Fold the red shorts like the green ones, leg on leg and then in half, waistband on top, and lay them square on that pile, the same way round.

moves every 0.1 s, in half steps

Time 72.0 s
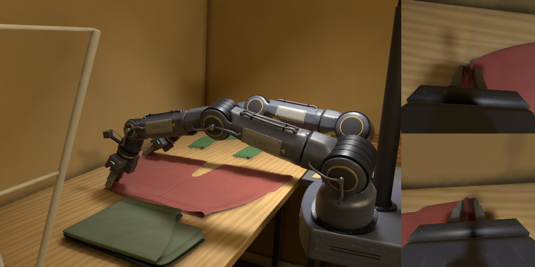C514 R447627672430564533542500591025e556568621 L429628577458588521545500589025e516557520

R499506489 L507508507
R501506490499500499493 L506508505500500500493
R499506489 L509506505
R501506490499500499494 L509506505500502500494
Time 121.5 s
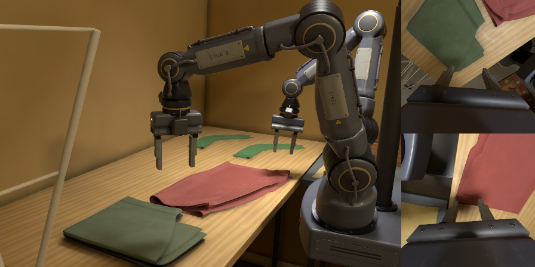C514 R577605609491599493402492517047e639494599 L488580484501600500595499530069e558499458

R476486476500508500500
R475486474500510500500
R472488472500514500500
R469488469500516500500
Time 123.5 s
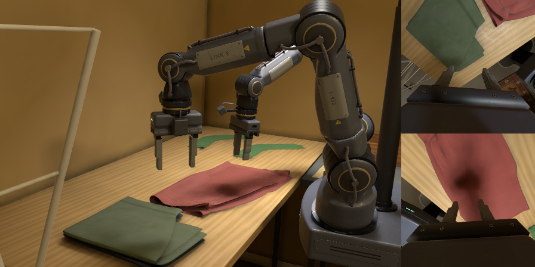C514 R534600574495600501461497592047e598504612 L488580484500600500595499530069e558499458

R449504461501540499500
R453504463499538499500
R454504464499536499500
R457504464501536499500
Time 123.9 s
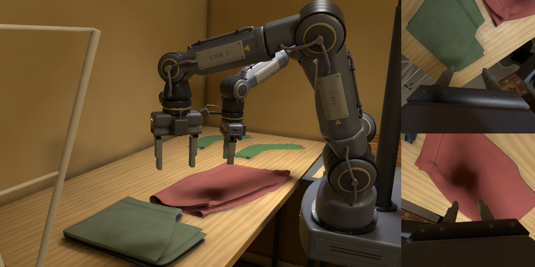C514 R524601566497600502487497599047e585507606 L488580484500600500595499530069e558499458

R459506465501534499500
R459508465500532500500
R462510468499530499500
R463512466499530499500
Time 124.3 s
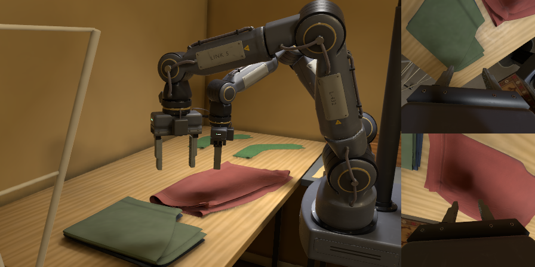C514 R515603559499600503511497599047e575511598 L488580484500600500595499530069e558499458

R464514468500528500500
R466516469500524500500
R465520471500524500500
R467522470500522500500
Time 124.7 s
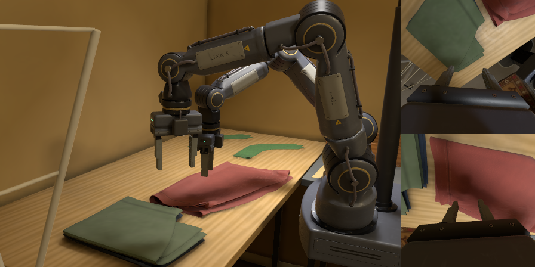C514 R507607552500600503529497596047e568516591 L488580484500600500595499530069e558499458

R469522472500518500500
R472522474499516499500e466534478
R473524476500514500500e468534479
R475524477500512500500
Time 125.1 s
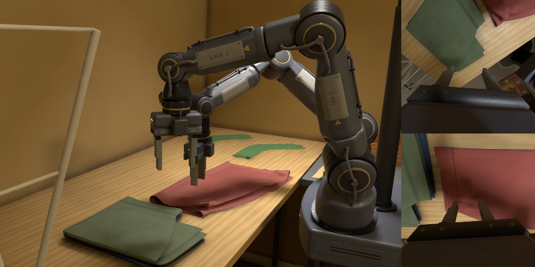C514 R501612546502600504539496592047e561522585 L488580484501600500595499530069e558499458

R478522477500510500500
R478522480500508500500
R478522480499506501500
R481520483499504501500
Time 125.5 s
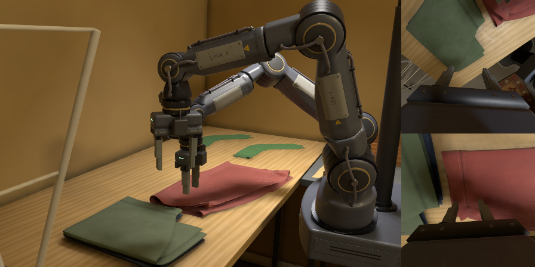C514 R496617542502600503544496590047e556528580 L488580484501600500595499530069e558499458

R484520482
R485518484500502500500
R488516486
R493508493
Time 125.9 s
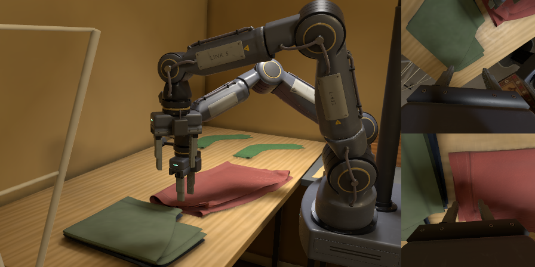C514 R492621538503600503546496589047e553533576 L488580484501600500595499530069e558499458

hold
R501498501
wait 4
R501496501
hold
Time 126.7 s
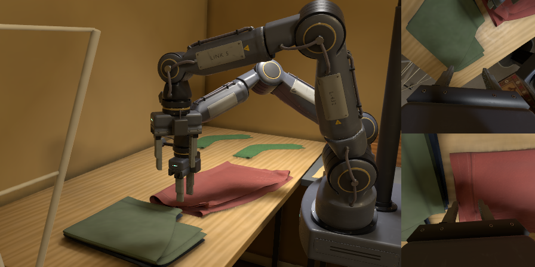C514 R492621538502600503546496589047e552533576 L488580484501600500595499530069e558499458

hold
hold
R503504503
R503512503
R500518503503500500500
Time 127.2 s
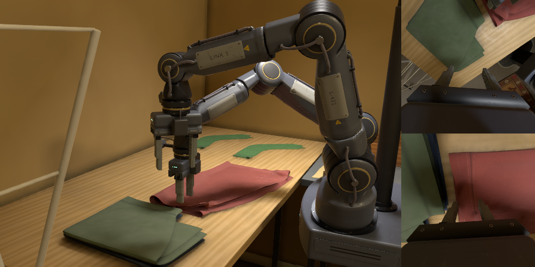C514 R492623539502600503545496589047e552534576 L488580484501600500595499530069e558499458

R500520503
R501518501501500499500
R503516503
R501508501
